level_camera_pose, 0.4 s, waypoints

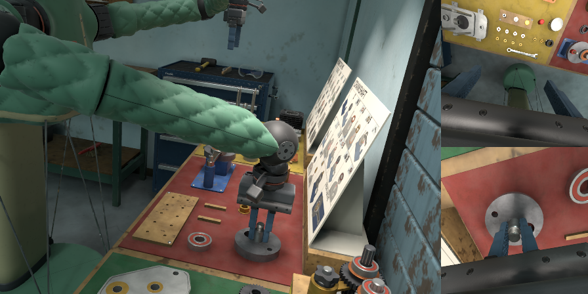R 130 439 678, -1 100 0, -98 -1 21, 20. L 59 113 1373, 0 100 0, -20 0 -98, 110. Base. Camera 475, 4 35 94, 99 -11 0
R532610420499600500402499521020 L515528593500600500480500402110 B500500500

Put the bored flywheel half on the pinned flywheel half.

R530595433500600500400500492000 L515528594500600500480500402110
